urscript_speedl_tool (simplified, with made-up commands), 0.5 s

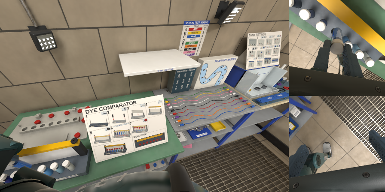R 400 575 -15, 8 94 32, 96 1 -28, 110. L -494 426 141, -8 99 10, 80 0 60, 23. Base. Head 15 40. Camera 1438, 0 64 76, 100 0 0

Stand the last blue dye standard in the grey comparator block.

right: speedl(in_tool([0.000, 0.000, 0.000, 0.00, 0.00, 0.00]), a=5)
right: rq_move(0)
left: speedl(in_tool([-0.013, 0.003, 0.117, 0.00, 0.00, 0.00]), a=5)
left: rq_move(255)
set_base([0.000, -0.001, 0.000])
set_head([0.00, 0.00])
